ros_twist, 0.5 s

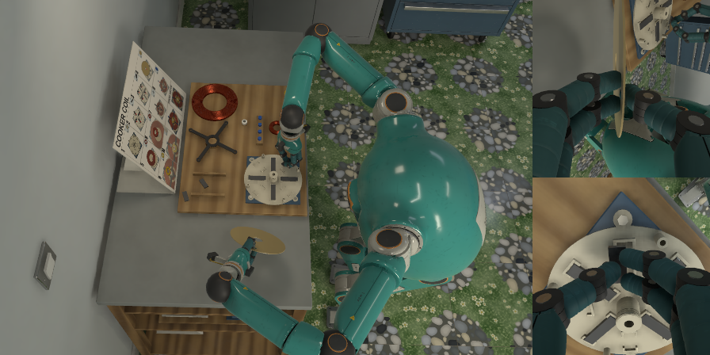R 381 -140 66, -2 0 -100, -78 62 1, 0, tips 0 -9 145, 12 7 146, -12 7 146. L 447 237 176, -21 -74 -64, -17 -62 77, 0, tips 0 7 145, 12 -7 146, -12 -6 146. Base. Camera 383 821 1552, 3 -51 -86, -99 -14 4

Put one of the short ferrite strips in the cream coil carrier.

right_twist: {linear: {x: -0.004, y: 0.015, z: -0.019}, angular: {x: 0.01, y: -0.01, z: 0.00}}
right_gripper: {position: 0.000}
right_thumb: {thumb_x: 0.000, thumb_y: 0.000, thumb_z: 0.000}
right_index: {index_x: 0.000, index_y: 0.000, index_z: 0.000}
right_middle: {middle_x: 0.000, middle_y: 0.000, middle_z: 0.000}
left_twist: {linear: {x: 0.000, y: 0.000, z: 0.000}, angular: {x: 0.00, y: 0.00, z: 0.00}}
left_gripper: {position: 0.000}
left_thumb: {thumb_x: 0.000, thumb_y: 0.000, thumb_z: 0.000}
left_index: {index_x: 0.000, index_y: 0.000, index_z: 0.000}
left_middle: {middle_x: 0.000, middle_y: 0.000, middle_z: 0.000}
cmd_vel: {linear: {x: 0.000, y: 0.000}, angular: {z: 0.000}}
